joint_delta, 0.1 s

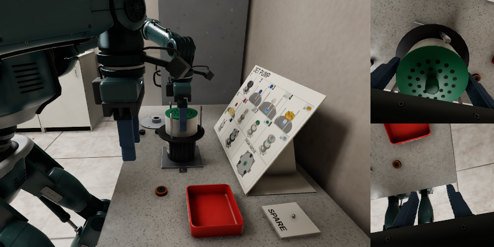R joints 114 62 -98 116 -74 96 -128, 392 -266 217, 0 1 -100, 1 -100 -1, 50. L joints 106 15 -109 83 108 -78 64, 493 34 138, 0 0 -100, 1 -100 0, 110. Torso joints 328. Base. Camera 462 -614 404, 6 92 -40, 100 -6 0

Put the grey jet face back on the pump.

R500500500501500500500500 L518503516496513476496500 B500500500
